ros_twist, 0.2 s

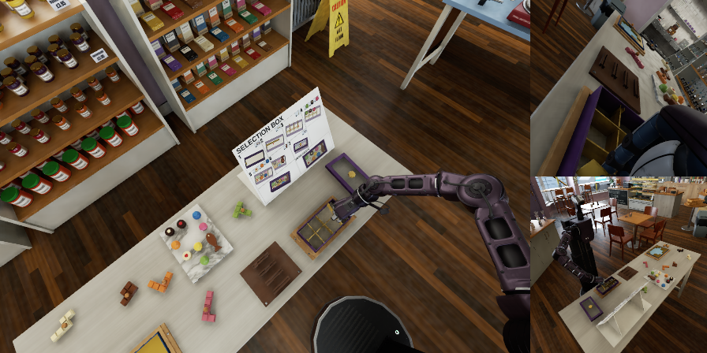R 499 -239 64, 9 12 -99, 30 94 14, 0, tips 13 34 104, 19 43 105, 4 43 105, -9 36 47, -19 36 42. Base. Camera 472 106 1008, 34 -27 -90, -72 -69 -6

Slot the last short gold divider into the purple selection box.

twist: {linear: {x: -0.003, y: -0.006, z: -0.011}, angular: {x: 0.01, y: -0.01, z: 0.26}}
gripper: {position: 0.000}
thumb: {thumb_x: 0.000, thumb_y: 0.000, thumb_z: 0.000}
index: {index_x: 0.000, index_y: 0.000, index_z: 0.000}
middle: {middle_x: 0.000, middle_y: 0.000, middle_z: 0.000}
ring: {ring_x: 0.000, ring_y: 0.000, ring_z: 0.000}
little: {little_x: 0.000, little_y: 0.000, little_z: 0.000}
cmd_vel: {linear: {x: 0.000, y: 0.000}, angular: {z: 0.00}}
